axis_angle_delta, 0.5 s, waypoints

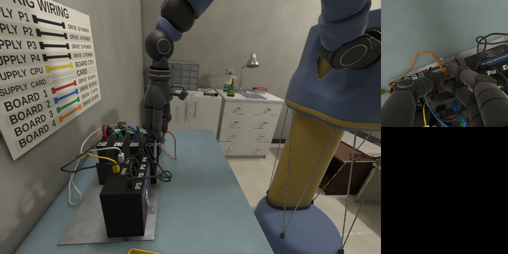R 282 -951 973, 0 0 -100, 92 -39 0, 0, tips 0 -9 176, 15 11 179, -15 4 176. Base. Camera 787 -902 1231, -91 9 -41, 7 100 7

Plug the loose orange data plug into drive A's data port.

position: 0.0 -0.5 0.0; thumb: 0.0 0.8 -0.3; index: 0.0 -1.0 -0.4; middle: 0.0 -0.1 0.0
base: 0.0 0.0 0.0
